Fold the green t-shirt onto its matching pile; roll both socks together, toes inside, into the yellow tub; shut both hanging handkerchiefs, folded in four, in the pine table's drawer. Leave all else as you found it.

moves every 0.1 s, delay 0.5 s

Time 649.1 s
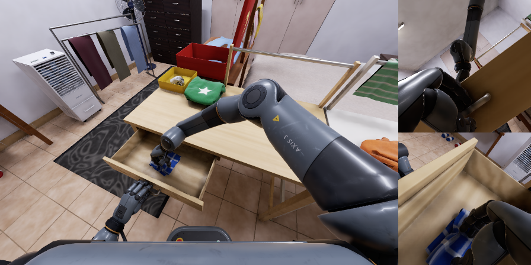C550 R457655335513598487410517539045t516516624i526577625m506577625r485577621e539548316 L447651301536557574477582448022t517473624i525434625m506434625r486434621e432596183 E500550

R494500503
R494500502
R495500502
R497500502
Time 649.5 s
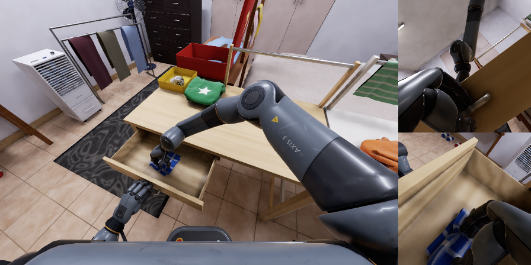C550 R456655335513598487410517539045t516516624i526578625m506577625r485577621e539548316 L447651301536557574477582448022t517473624i525434625m506434625r486434621e432596183 E500550

hold
hold
hold
R500493501
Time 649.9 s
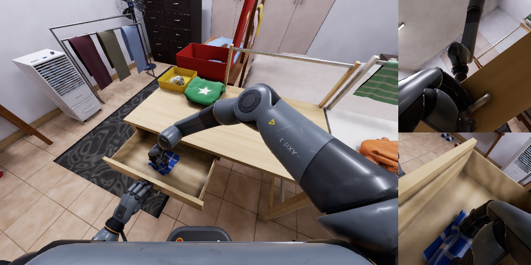C550 R454655336513598487410517539045t516516624i526577625m506577625r485577621e537550315 L447651301536557574477582448022t517473624i525434625m506434625r486434621e432596183 E500550

R500486503
R500483505
R500484506
R501491509
R502499512
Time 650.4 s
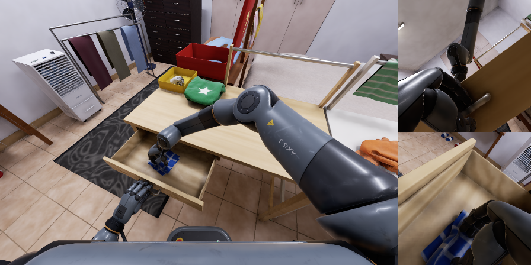C550 R453655337513598487410517539045t516516624i526577625m506577625r485577621e537551315 L447651301536557574477582448022t517473624i525434625m506434625r486434621e432596183 E500550

R503505512
R502506510
R501508506 Lm500498500
R501510502
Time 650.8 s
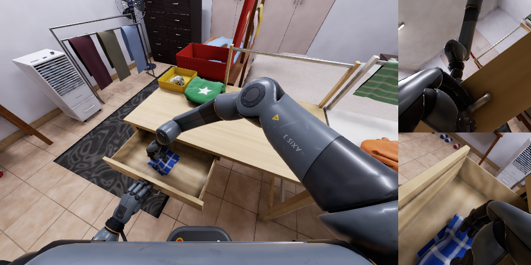C550 R453648339513598487410517539045t516516624i526577625m506577625r485577621e538546316 L447651301536557574477582448022t517473624i525434625m506434625r486434621e432596183 E500550

R501511501
R500511501
R500509501
R500507500 Lm500499501
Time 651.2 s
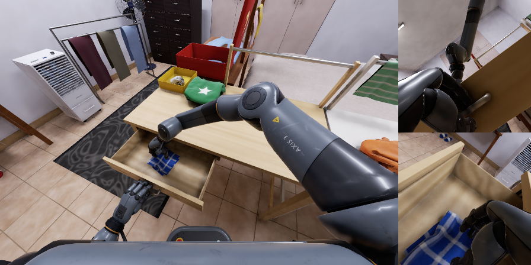C550 R454649344513598487410517539045t516516624i526577625m506577625r485577621e539550316 L447651301536557574477582448022t517473624i525434625m506434625r486434621e432596183 E500550

hold
R501502500
Ri500501500
hold
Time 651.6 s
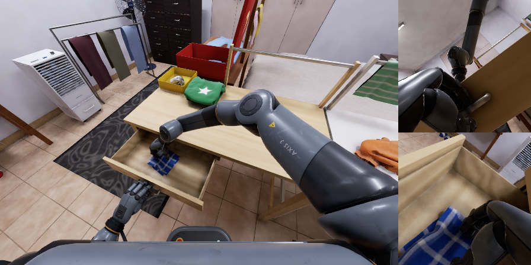C550 R454654344513598487410517539045t516516624i526577625m506577625r485577621e539555315 L447651301536557574477582448022t517473624i525434625m506434624r486434621e432596183 E500550

Rm500502501
R500502500
R498502501
R495502502500500500500
R492502503i500501500
R490501504m500504501
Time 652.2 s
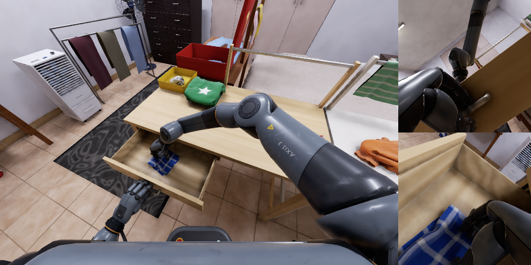C550 R454655345512598487410516539044t516516624i526577625m506577624r485577621e538556315 L447651301536557574477582448022t517473624i525434625m506434625r486434621e432596183 E500550

R489501504
R488502505
R488502505500500501500i500501500m500504501
R489501504
